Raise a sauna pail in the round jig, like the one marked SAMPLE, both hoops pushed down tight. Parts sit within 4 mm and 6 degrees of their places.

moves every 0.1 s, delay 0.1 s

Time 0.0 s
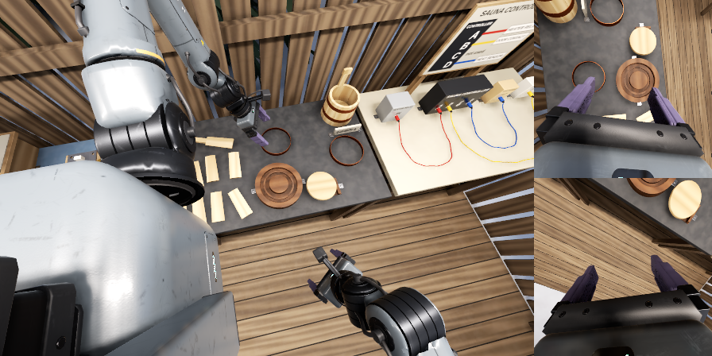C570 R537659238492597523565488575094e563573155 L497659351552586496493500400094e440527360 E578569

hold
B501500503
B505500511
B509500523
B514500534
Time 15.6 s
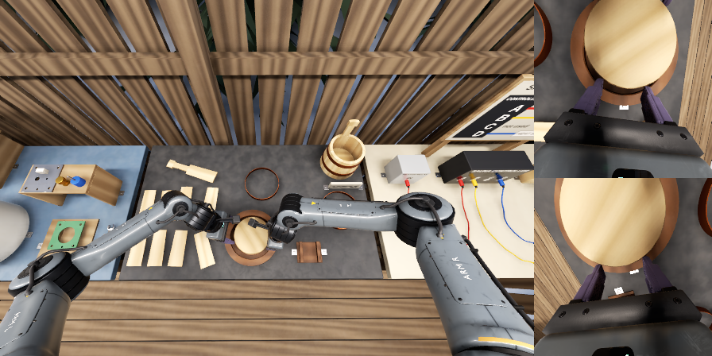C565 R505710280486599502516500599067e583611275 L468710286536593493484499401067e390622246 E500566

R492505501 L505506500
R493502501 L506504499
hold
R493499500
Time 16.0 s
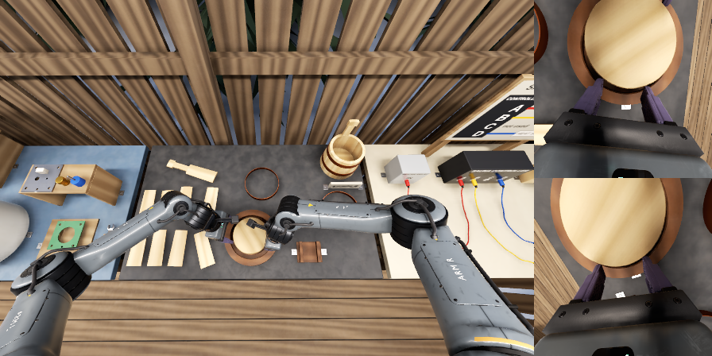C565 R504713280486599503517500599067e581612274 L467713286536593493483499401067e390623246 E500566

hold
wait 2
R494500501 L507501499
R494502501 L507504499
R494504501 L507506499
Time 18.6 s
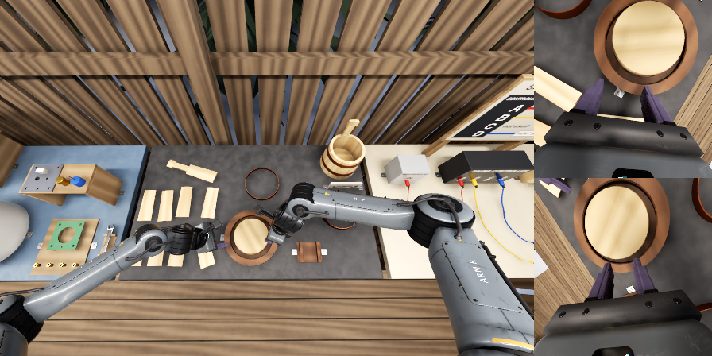C565 R504701282473596491535518592036e590609274 L458710283539589524537509407066e375618223 E500566

R491484505487515509500 L489501490506471495500
R491484506486516509500 L489501490506470495500
R490485507486516509500 L488501490507470496500
R490484507487515509500 L488502489507471496500
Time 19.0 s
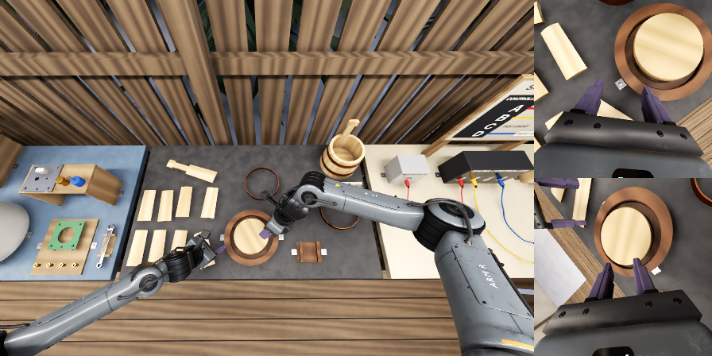C565 R499694284457588480551542575036e594610271 L453710278530583548574511434066e372618209 E500566

R491484507487515509500 L488502489506471496500
R490484507486516509500 L487502489506471496500
R490484507486516509500 L487502488506470496500
R491484507487515509500 L487502487506470496500
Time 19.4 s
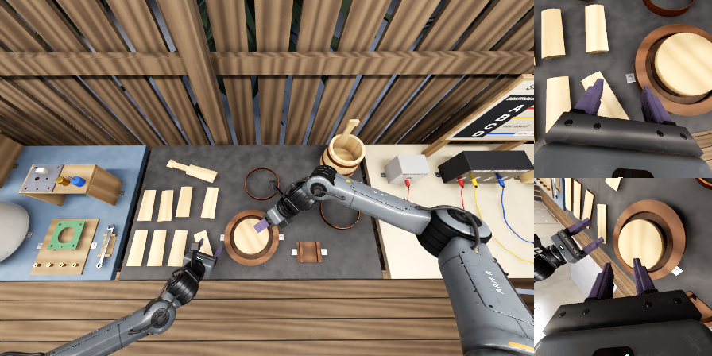C565 R495686287440576475559563550036e598613268 L448711274510576564596509474066e378624198 E500566

R492485507488514509500 L487502486506471497500
R492487506490512507500 L488502487506473497500
R493490505492510505500 L490502489505477497500
R496493504494507504500 L493501493503484499500
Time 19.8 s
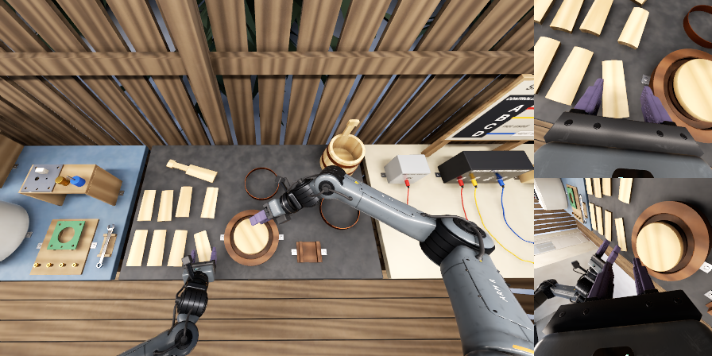C565 R491680290426563477558577525036e600616263 L442711268485571569598503518066e390633187 E500566

R498496503497504503500 L496500496502490500500
R499498502499502501500 L499500498501495500500
R499499500499501501500 L500501499501498500500
hold
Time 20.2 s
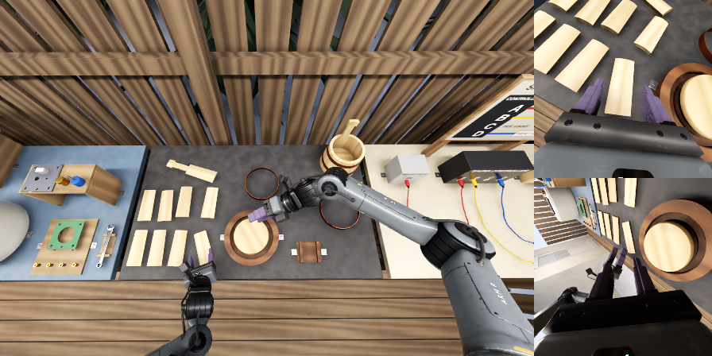C565 R490678292422559479557581515036e601617262 L439711265474569568594501535066e397637184 E500566

R500500500500500500500
hold
R500500500
L500500501
L499503502
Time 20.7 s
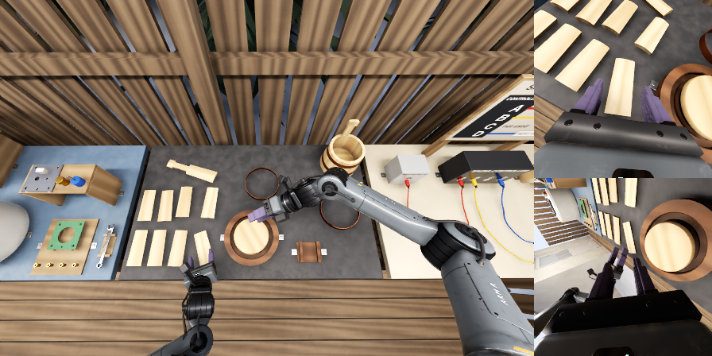C565 R490677292421558479556581515036e601617261 L439711265474568568593500536066e398637184 E500566

L498508505
L498514508
L498518509
L497519509
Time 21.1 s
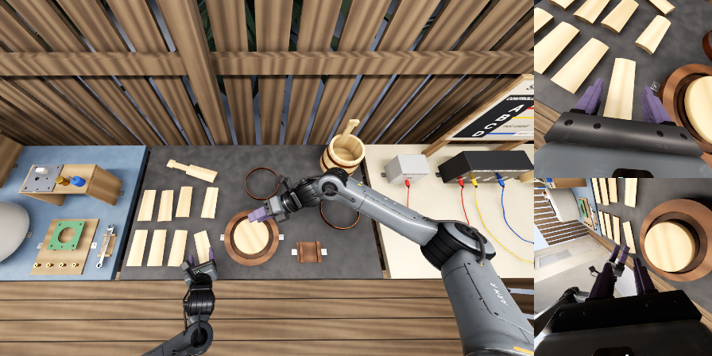C565 R490677292421558479556581515036e601617261 L439715267474568568593500536066e398638185 E500566

L497518508
L498514506
L499510503
L499507502
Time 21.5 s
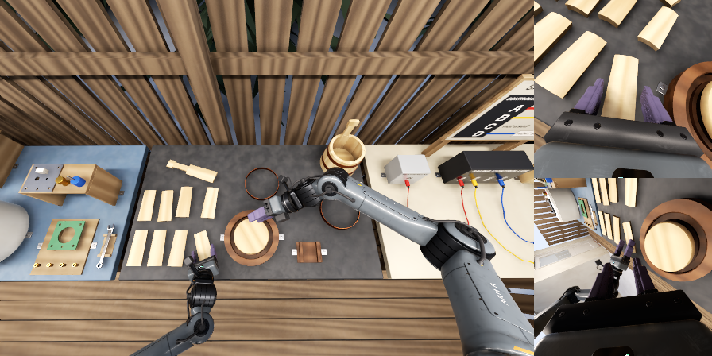C565 R490677292421558479556581515036e601617261 L438723271474568568593500536066e401640188 E500566

L500504501500500499460
L500502500500500499460
L499501500500500500460
hold
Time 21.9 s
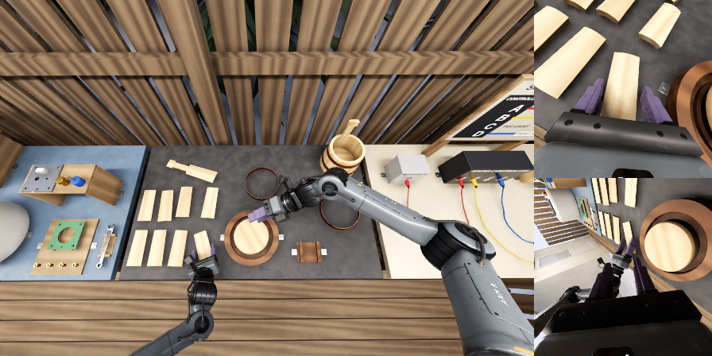C565 R490677292421558479556581515036e601617261 L438725271474569568593499536066e401640188 E500566

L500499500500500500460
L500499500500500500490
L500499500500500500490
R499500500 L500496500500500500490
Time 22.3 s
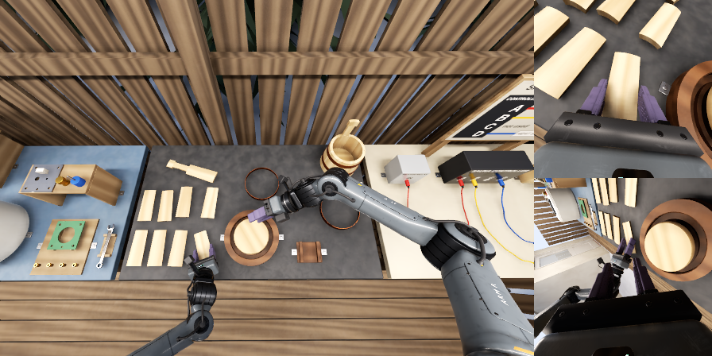C565 R490677292421558479556581515036e601617261 L438725271474569568593500536055e401640188 E500566

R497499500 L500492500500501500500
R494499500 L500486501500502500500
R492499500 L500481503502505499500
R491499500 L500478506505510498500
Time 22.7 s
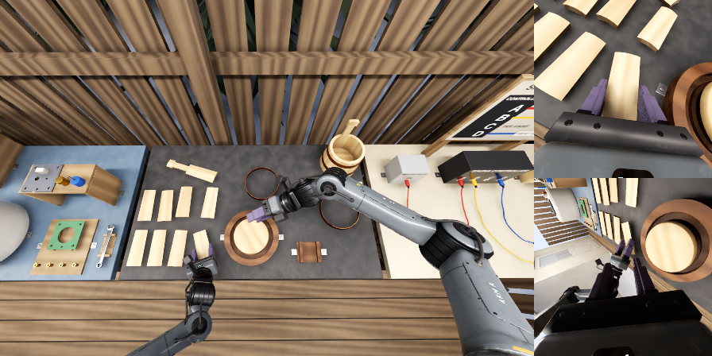C565 R489677292421558479556581515036e600618262 L438721272475569568594500534055e399639188 E500566

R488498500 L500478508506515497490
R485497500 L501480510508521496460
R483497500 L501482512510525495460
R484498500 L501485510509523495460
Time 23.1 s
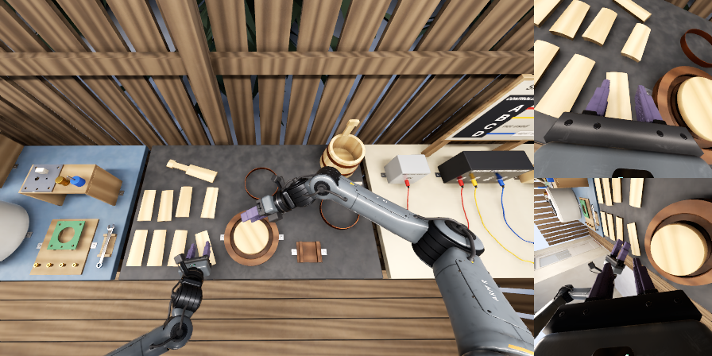C565 R484676292421558479556581515036e597618263 L438712275495562578599493512045e385630190 E500566

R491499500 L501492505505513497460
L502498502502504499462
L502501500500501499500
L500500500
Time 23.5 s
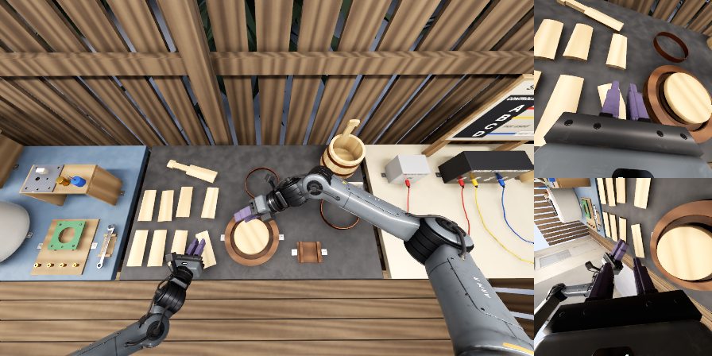C565 R479676292421558479556581515036e594619265 L438708278514555582599489490009e376622194 E500566

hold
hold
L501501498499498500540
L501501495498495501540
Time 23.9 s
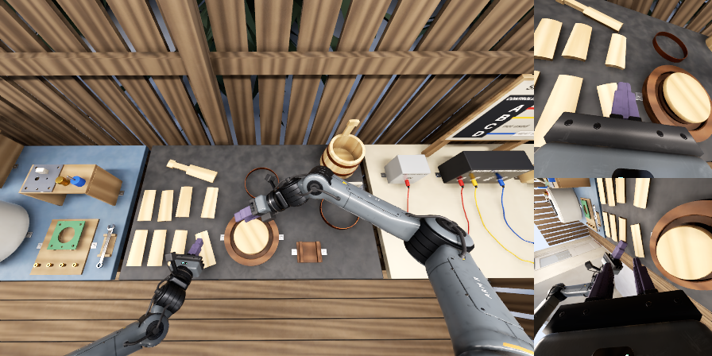C565 R479676292421558479556581515036e594619265 L438708278515556582599488490000e376622194 E500566

L502503492497491502540
L502504489495487503540
L503505485494484504540
L503505482493481504540
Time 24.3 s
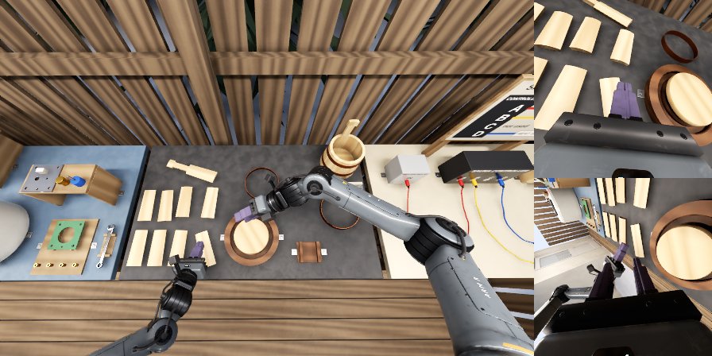C565 R479676292421558479556581515036e594619265 L439709274503560580600491503007e381626191 E500566

L503505483493482504540
L503504485494486503530
L502503490496490502500
L501502494498494502500
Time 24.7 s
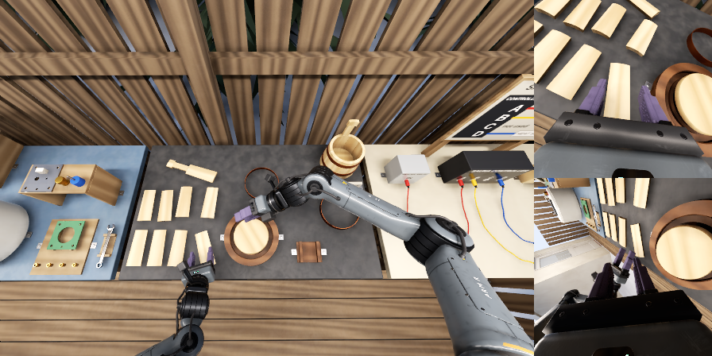C565 R479676292421558479556581515036e594619265 L440711267480567571596498529065e394635184 E500566

L500501497499497501500
L500500498499498500500
L500500500500499500500
hold
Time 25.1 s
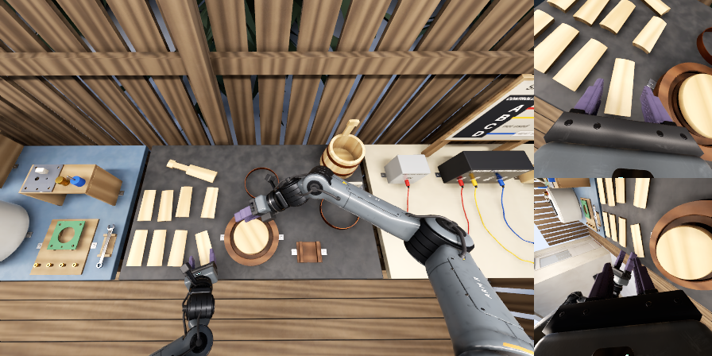C565 R479676292421558479556581515036e594619265 L440711265475569568594500535066e398637183 E500566

hold
hold
L499504502
L498508504
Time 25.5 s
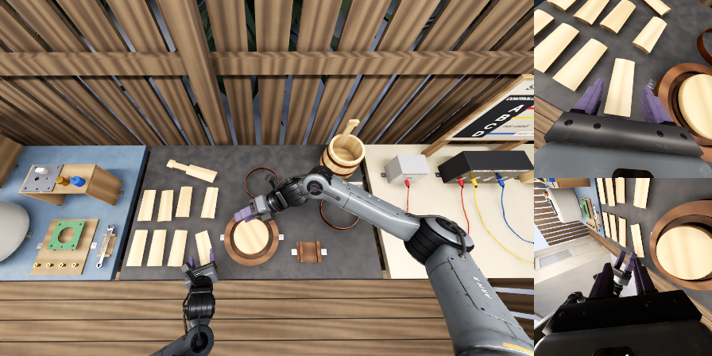C565 R479676292421558479556581515036e594619265 L441712265475568568594500535066e399637183 E500566

L498514508
L497519510500501500500
L497519510
L498518507
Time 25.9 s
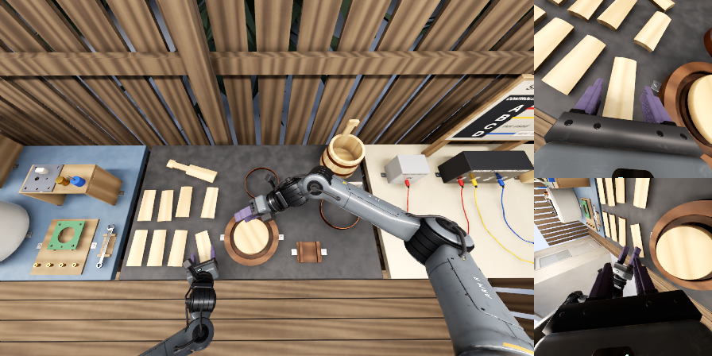C565 R479676292421558479556581515036e594619265 L439719269475568569594500534066e399639185 E500566

L499514505
L499510504
L499507502
L499504501499500500460
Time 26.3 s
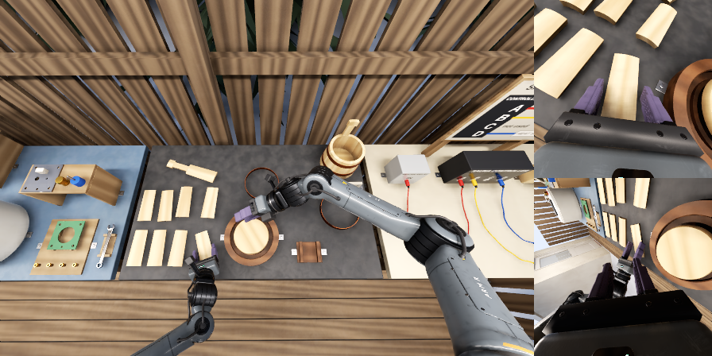C565 R479676292421558479556581515036e594619265 L439724271475568569594500534066e401640187 E500566

L500502501499500501460
L500500501500500500460
hold
hold
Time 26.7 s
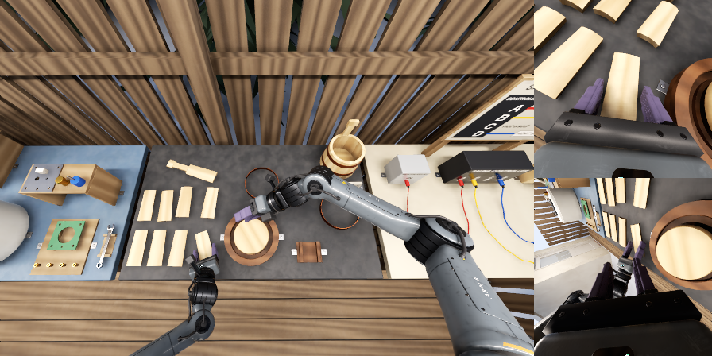C565 R479676292421558479556581515036e594619265 L439725272475569568594500534065e402641188 E500566

L500500500500500500460
L500500500500500500490
R499500500 L500497500500500501490
R498500500 L500492500500501500490
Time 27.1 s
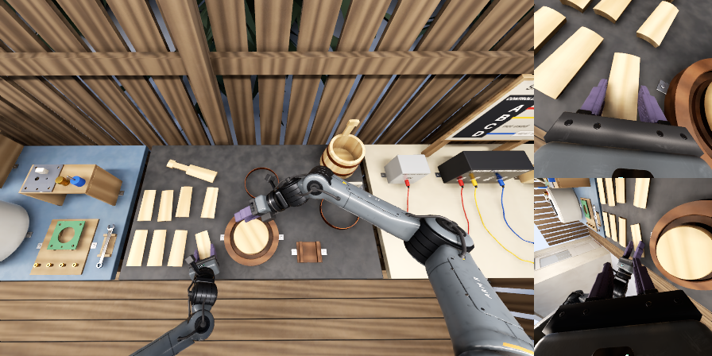C565 R479676292421558479556581515036e594619265 L438725272475569568594500534054e402640188 E500566

R496499500 L500485501501502499500
R494499500 L499480502502505499500
R493499500 L500479505504510498500
R492499500 L500479508506515497500
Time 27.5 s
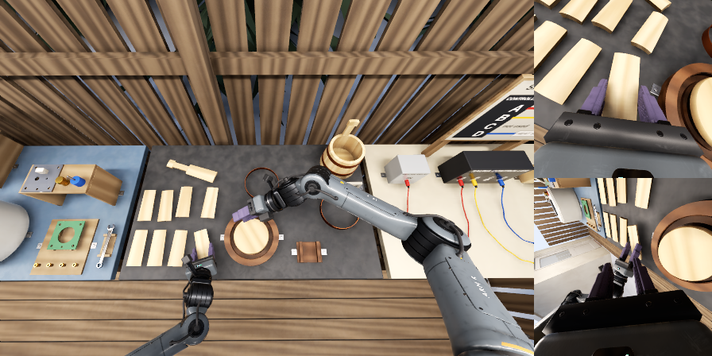C565 R477676292421558479556581515036e592619265 L439718272480567571596498528054e397638187 E500566

R490498500 L500480511508520496500
R489498500 L501481512510525495500
R488498500 L501482511511527494500
R486498500 L501482510510527494500
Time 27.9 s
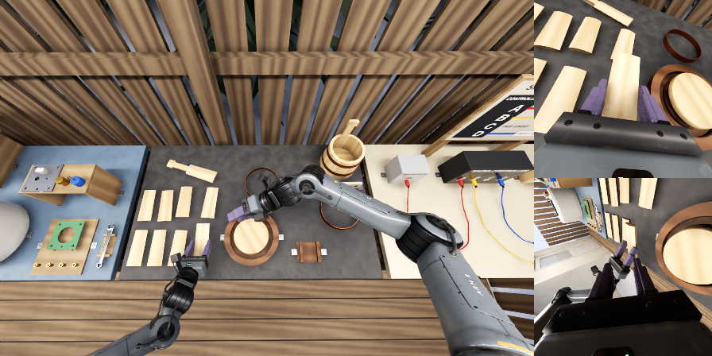C565 R473675292421558479556581515036e589620266 L439709277509557581599491495054e381626191 E500566

R485498500 L501483510510527494500
R485497501 L501482510510527494500
R486497501 L501482509510526494500
R486497500 L501482508510527494500
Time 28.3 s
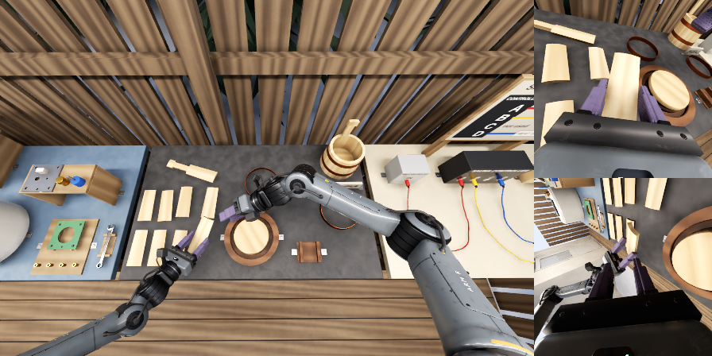C565 R466674292421558479556581515036e584620268 L440701281546543578588486455054e369614199 E500566

R487498500 L500482507511527495500
R488498500 L499482507511527495500
R491499500 L499482507510527494500
R492499500 L498482507510526494500
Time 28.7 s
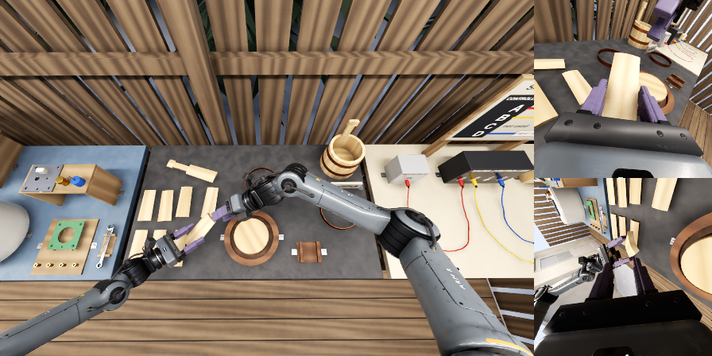C565 R461673292421558479556581515036e579620269 L440693284578526557561490422054e365608207 E500566

R493499500 L498485505509523495500
R495499500 L499487504508520496500
R497500500 L499491503506514497500
R498500500 L499494503503509498500
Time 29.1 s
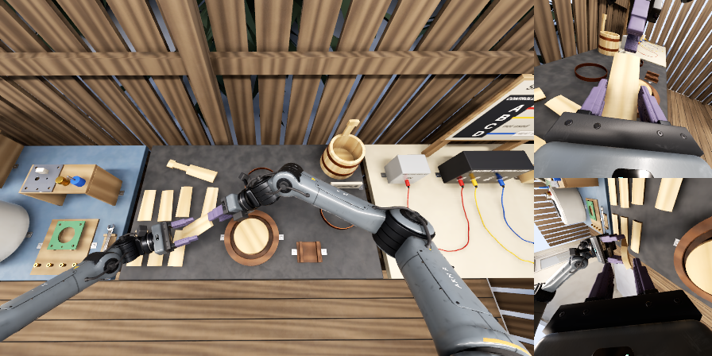C565 R458673292421558479556581515036e577620270 L439687286594514531532498405054e366607216 E500566

L500497501
L500499501501502500500
hold
R499500500
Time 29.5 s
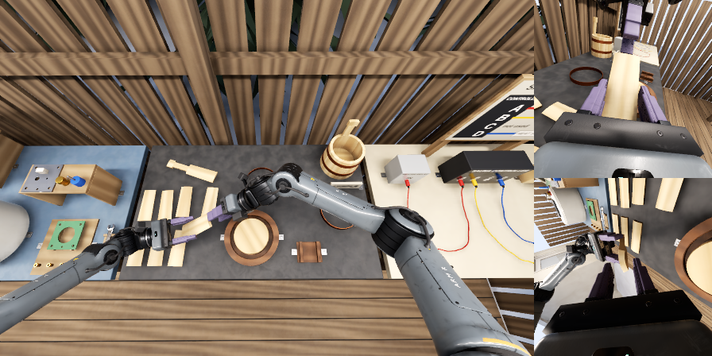C565 R458673292421558479556581515036e576620270 L439686286596513526526500403054e366607220 E500566

hold
R500500500
R500500500
R497502499
R493504498
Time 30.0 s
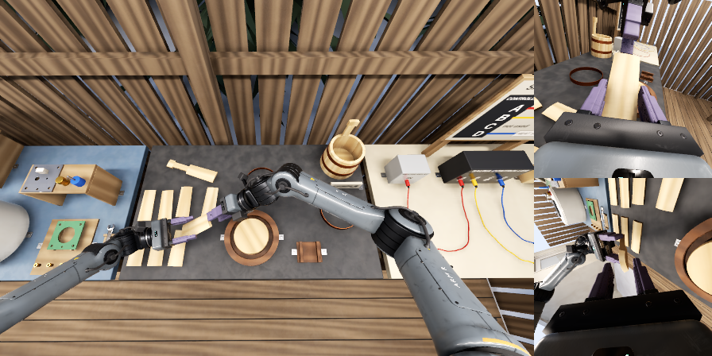C565 R457673292421558479556581515036e576620270 L439686286596513526526500403054e366607220 E500566

R489508497
R486511496
R485511495
R487509496
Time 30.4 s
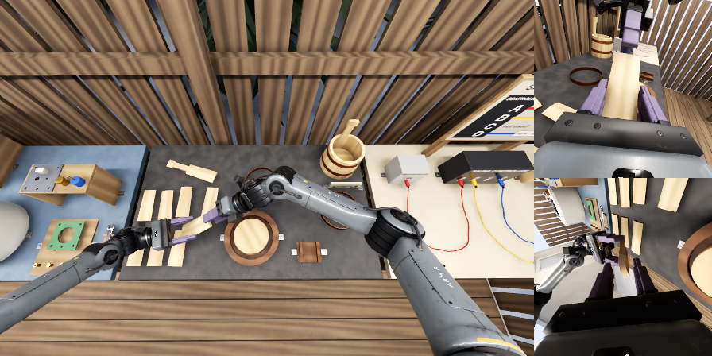C565 R453676290422558479556581515036e572621270 L439686286596513526526500403054e366607220 E500566

R491506497
R495504499500500500464
R498502500
hold
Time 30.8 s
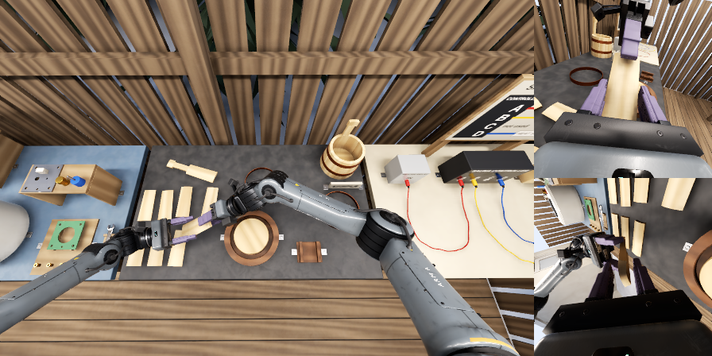C565 R448679289421558479556581515036e567622269 L439686286596513526526500403054e366607220 E500566

R500500500
hold
hold
hold
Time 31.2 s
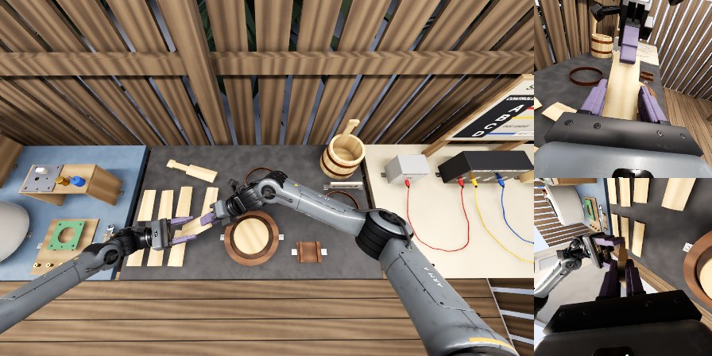C565 R448679289421558479556581515013e567622269 L439686286596513526526500403055e366607220 E500566

hold
L500500500500500500517
hold
hold
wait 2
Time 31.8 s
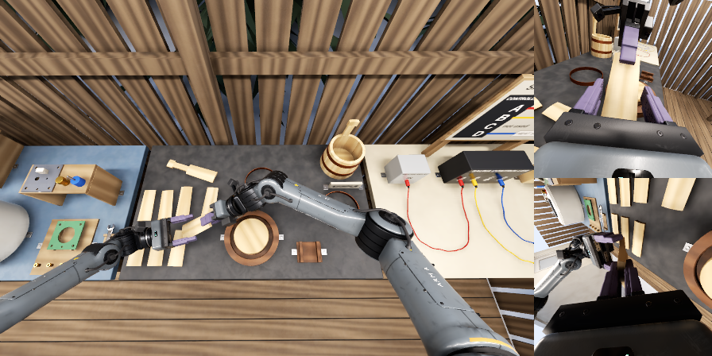C565 R448679289421558479556581515012e567622269 L439686286596513526526500403072e366607220 E500566

R502498501 L499500500
R505497501500501500500 L497499499
R509495503499504499500 L495499498
R512494503497507498500 L493499498
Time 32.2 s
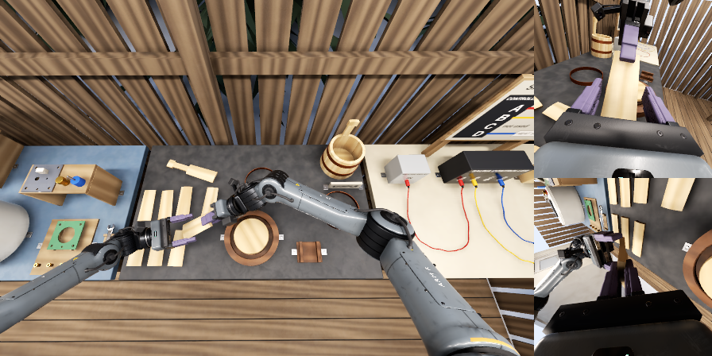C565 R449678289421558479556581515012e568622269 L438685286596513526526500403071e366607220 E500566

R515495504494514497500 L490499498500499500500
R517496506491520496500 L489499498499498500500
R519498505489525495500 L490501499499497501500
R519500506488528495500 L491502503499495502495
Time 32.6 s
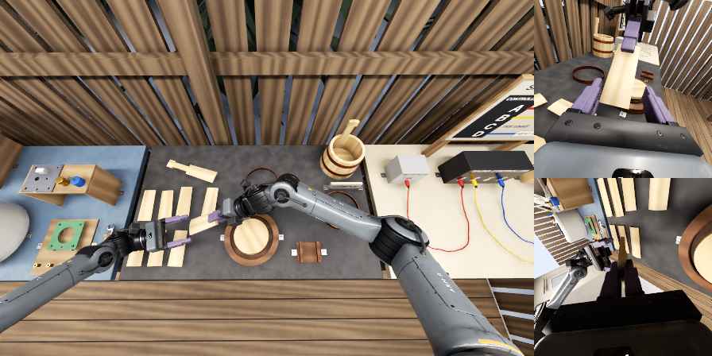C565 R456676291421561490561579495012e577625265 L434685285595513527527499404071e365605219 E500566

R519501506488529494500 L493505505497493502500
R519500506487529494500 L496507506496491502500
R520500506487530494500 L499508510496489503500
R521501505488530494500 L502510512495486504500
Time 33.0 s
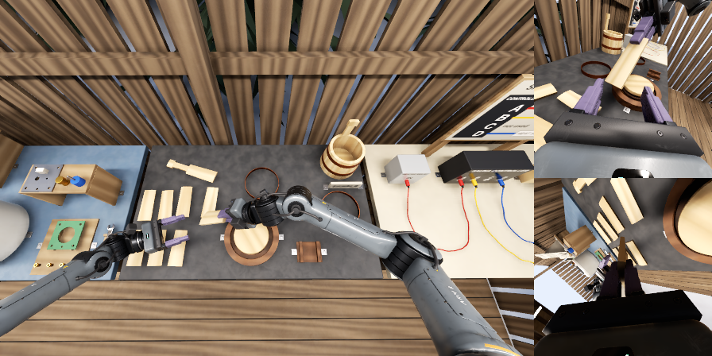C565 R465676294428568512556569454012e585630257 L431687287592517536537496407066e364605216 E500566

R521501504488529494500 L504511513495485505500
R521501504487529494500 L504512514495485505500
R521501504487529494500 L504512515494485505500
R521501503488529493500 L504512514494485505500
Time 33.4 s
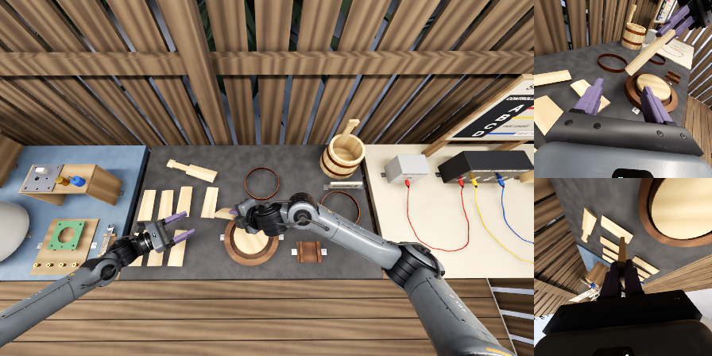C565 R474676296444578528532552421012e586634252 L432692293581527553556493418066e365607212 E500566

R521501503488529493500 L503512513495484505500
R520501503488528493500 L503511513495485504500
R516500502489523495500e469504503 L503509510495488503500
R510500500492517496500e489481530 L501507508496491503500
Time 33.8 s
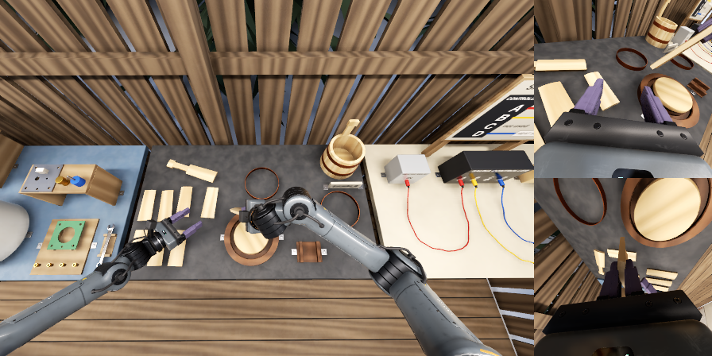C565 R484677297466588533497534406012e576638249 L434697299564537567574491434066e367610211 E500566

R510501500493515496500e506455556 L502506507497492503500
R514501502492516496500e507443560 L503506508497491503500
R518501501490520495500e499438554 L502508508496490503500
R520501500488524494500e492437546 L502510509496488504500
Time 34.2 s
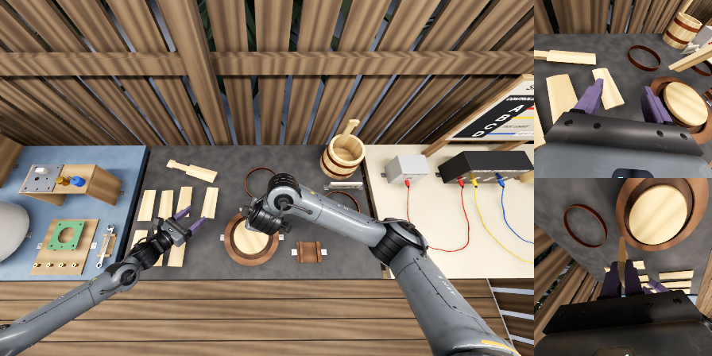C565 R489677298478593530473524407012e576623268 L435700303553543573583491446066e369613210 E500566

R522500501487526494500e488442535 L503511511495486505500
R524500500486528493500e486451525 L504511512494485504500
R520502499487526493500e486462517 L503511512494485504500
R515504499489522494500e487475510 L502511511495485505500
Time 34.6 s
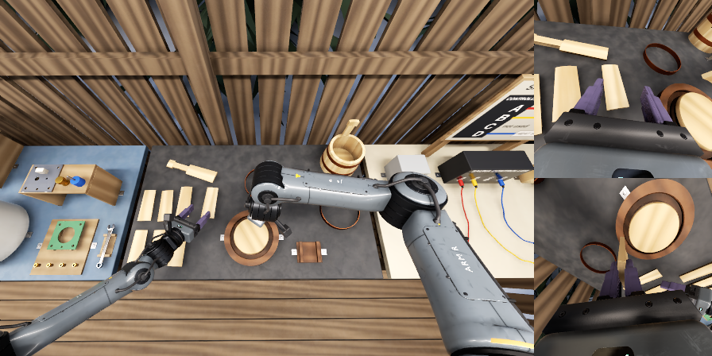C565 R498677298496598518440512421012e572599284 L436705307534552578593493464066e373620210 E500566

R508509499492513496500e488485506 L502510509495487505500
R501515499495504497500e487490504 L502509508495488504500
R494518499498498498500e484492503 L501507507496490503500
R492518499499494500500e485495502 L502505505497492502500
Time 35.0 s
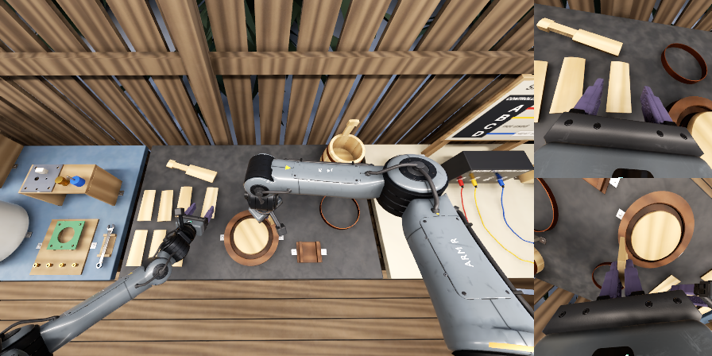C565 R502681297505600505425508435012e566591287 L437710312514560579599497485066e381627212 E500566

R493514500500493500500e489496501 L501504503498495502500
R496509500500495500500e492496501 L501503502499497501500
R497504500e496498500
R499502500e498499500 L501500501500499500500
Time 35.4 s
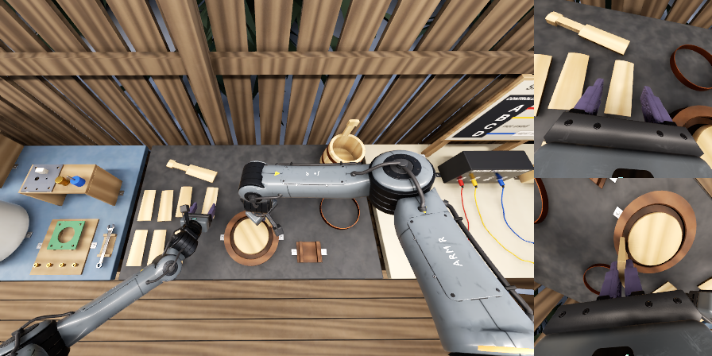C565 R499688297506600505430508429012e561588287 L438711313505563578600500493066e385631213 E500566

hold
R500500500 L500501500
hold
hold
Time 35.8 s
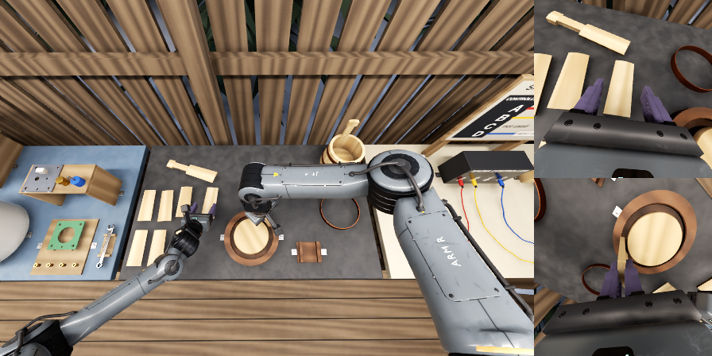C565 R499688297506600505431508428012e560588287 L438712314505563578600500494066e385631213 E500566

R499501500500499500500 L500504502
R499502500500498500500 L500508505
R498503501500497500500 L501513508500501501500
R498505501500497500500 L502518510
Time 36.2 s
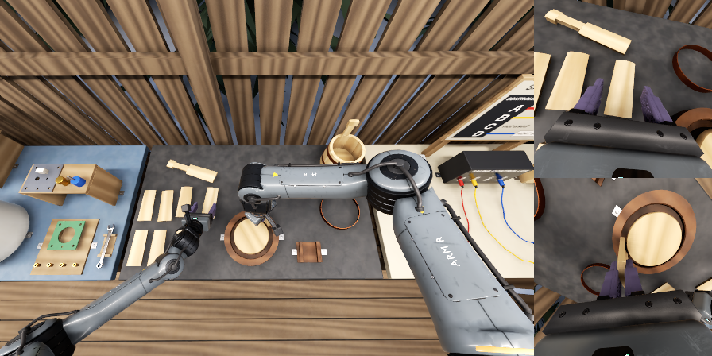C565 R498689297506600505432507427012e560589287 L438714315505563578600500494066e386632213 E500566

R498507501500497500500 L502519511500501500500
R498508500500497501500 L501518509
R498508500 L500514507
R499508500501499500500 L500510504
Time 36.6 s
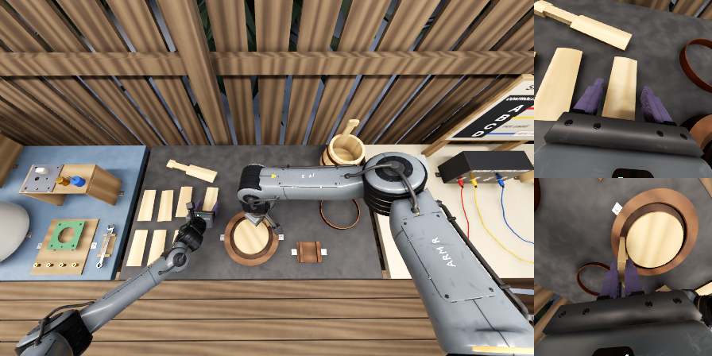C565 R497692297505600505435507424012e559590287 L438722319505563578600500493066e392636217 E500566

R499505500 L500507502
R500503500500499500519 L500504502500500500460
L500502501500500500460
L500500500500500500460
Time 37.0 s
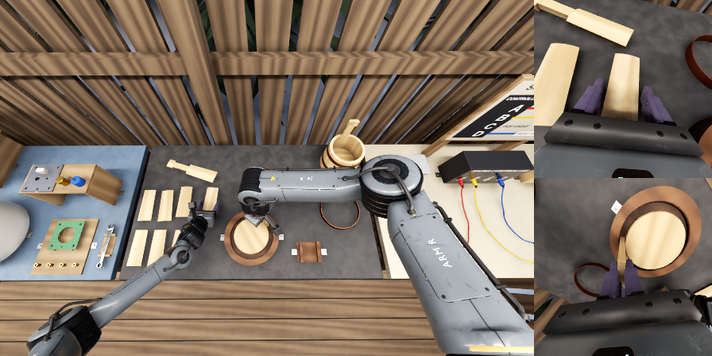C565 R497694297505600506436508423012e558591286 L438725320505563578600500493066e394637218 E500566

hold
hold
L500500500500500500460
L500499500500500500490
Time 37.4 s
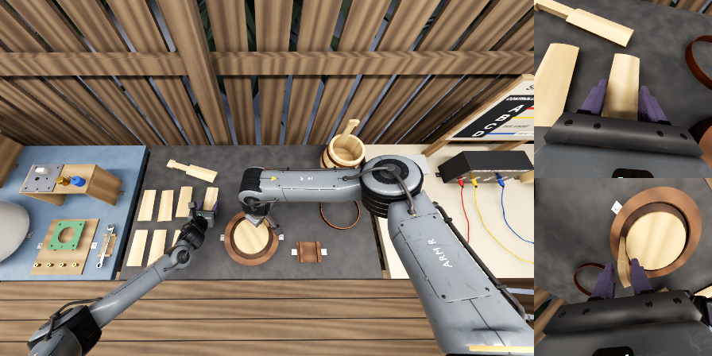C565 R497694297505600506436507423031e558591286 L438725320505563578600500493055e394637218 E500566

R500497500 L500496500500500500490
R499492500 L500491500500500500490
R499487500 L500484499501502499500
R499483500499501501504 L500479496502505498500
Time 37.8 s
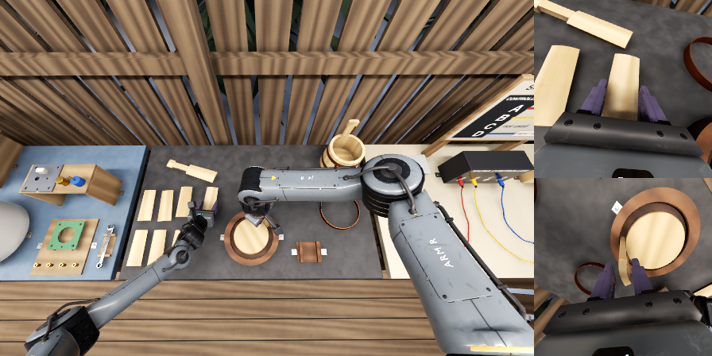C565 R497693297505600506437507423031e559591287 L439723320506563578600500493055e393637218 E500566

R495481499498503503500 L500476491504511496500
R490480498496504506500 L501475487507517494500
R481484496492507512500 L501475481509521493500
R474488495489510516500 L502476478511524491500
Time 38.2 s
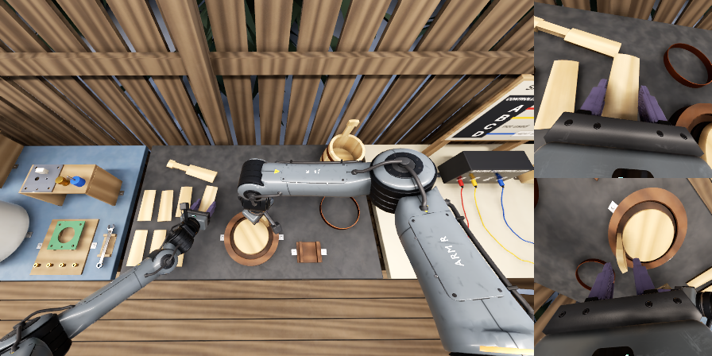C565 R494684297500600503433502425035e562587288 L439713317521557579597496477055e383629215 E500566

R470491494487512519500 L502477475511526490500
R467492494486514521500e520517494 L501477474511527490500
R466492494486514522500 L501477474512527490500
R466491495486514522500 L500477474512527490500
